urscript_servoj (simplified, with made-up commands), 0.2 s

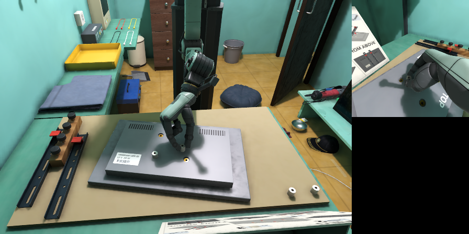R joints -13 1 108 -27 -68 83, 638 57 88, 47 30 -83, 53 -85 0, 3, tips 20 41 148, 21 71 150, 8 54 75, -14 52 68. Torso joints 684. Base. Camera 1128 142 595, -76 -16 -62, -20 98 -1
servoj([-0.2252, 0.0186, 1.8833, -0.4708, -1.1904, 1.4485])
rq_move(248)
set_thumb([0.020, 0.041, 0.148])
set_index([0.021, 0.071, 0.150])
set_middle([0.008, 0.054, 0.075])
set_ring([-0.014, 0.052, 0.068])
set_torso([0.684])
set_base([0.000, 0.000, 0.0000])

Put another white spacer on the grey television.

servoj([-0.2455, 0.0943, 1.8261, -0.4838, -1.2800, 1.4150])
rq_move(254)
set_thumb([0.021, 0.052, 0.145])
set_index([0.023, 0.060, 0.146])
set_base([0.000, 0.000, -0.0003])
